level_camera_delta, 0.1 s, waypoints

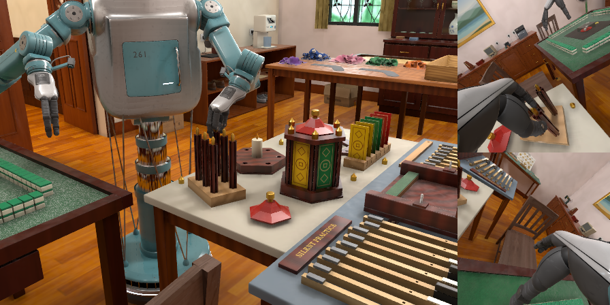R -464 314 1079, 0 100 0, 37 0 -93, 96, tips 15 -12 123, 21 106 124, 4 106 125. L -40 372 1202, -18 98 11, 52 -1 86, 20, tips 15 -22 124, 15 -71 125, 6 -44 74. Base. Camera 544, 0 34 94, 100 1 0

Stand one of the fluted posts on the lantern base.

R500501499 L500505500500500500494t500496500i500505500m500500499 B500500500
